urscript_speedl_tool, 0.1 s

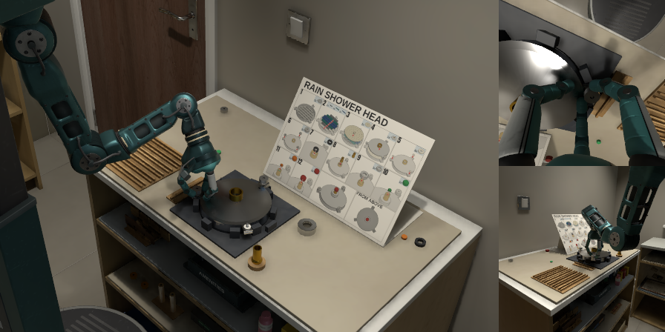R -93 1101 1313, -1 100 0, -62 0 78, 26, tips 0 -22 152, 19 11 152, -17 10 151. Base. Camera 1171, 2 61 79, 100 -3 0

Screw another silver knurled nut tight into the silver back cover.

speedl(in_tool([-0.016, 0.060, -0.002, 0.00, 0.00, 0.00]), a=5)
rq_move(215)
set_thumb([0.000, 0.000, 0.000])
set_index([0.000, 0.000, 0.000])
set_middle([-0.037, 0.026, 0.014])
set_base([-0.003, 0.000, -0.01])
